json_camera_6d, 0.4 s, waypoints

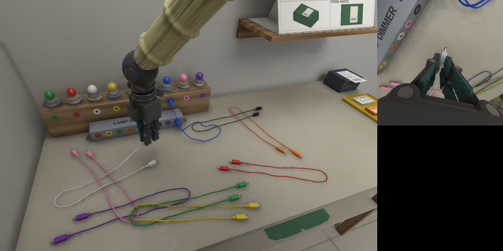R -125 33 659, -3 75 66, 70 49 -53, 11. Base. Camera 1351, 4 -75 -66
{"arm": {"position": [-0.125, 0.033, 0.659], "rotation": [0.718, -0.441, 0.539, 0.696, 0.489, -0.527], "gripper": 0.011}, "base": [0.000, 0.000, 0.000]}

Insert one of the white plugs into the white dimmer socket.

{"arm": {"position": [-0.149, 0.001, 0.674], "rotation": [0.141, -0.648, 0.748, 0.989, 0.116, -0.087], "gripper": 0.000}, "base": [0.000, 0.000, 0.000]}
